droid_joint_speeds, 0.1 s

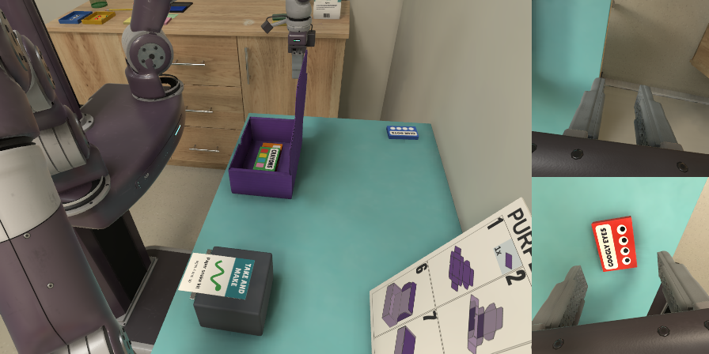R joints 49 29 20 96 0 36 -163, 324 -495 74, 0 0 -100, -91 -40 0, 76. L joints 34 24 14 98 0 44 -33, 393 416 132, 0 0 -100, -3 100 0, 34. Torso joints 607. Base. Camera 503 -581 599, -16 73 -66, 98 18 -4

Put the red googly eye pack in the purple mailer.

[-0.05, 0.29, 0.08, -0.20, -0.01, -0.16, 0.14, 0.19, -0.02, -0.11, -0.15, 0.00, -0.01, 0.26, 0.02, 0.64, -0.094, 0.000, 0.000, 0.00]
